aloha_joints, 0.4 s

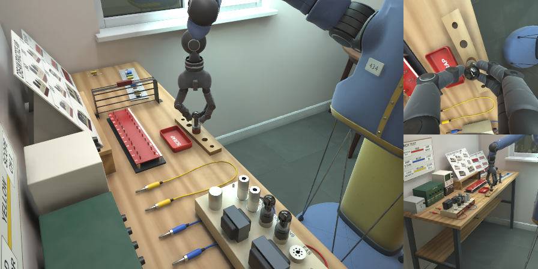R joints 128 45 -130 117 -68 18 -2, 685 -298 86, 0 0 -100, -93 37 0, 23, tips 0 -23 175, 15 22 177, -15 23 177. Torso joints 585. Base. Camera 1053 538 632, -35 -75 -57, -90 43 -1
[2.242, 0.777, -2.275, 2.036, -1.184, 0.315, -0.037, 0.15, 0.000, -0.023, 0.175, 0.015, 0.022, 0.177, -0.015, 0.023, 0.177, 0.585, 0.000, 0.000, 0.000]

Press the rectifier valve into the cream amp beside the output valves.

[2.253, 0.778, -2.269, 2.035, -1.195, 0.328, -0.040, 0.03, 0.000, 0.002, 0.165, 0.015, 0.001, 0.170, -0.015, 0.002, 0.170, 0.585, 0.000, 0.000, 0.000]
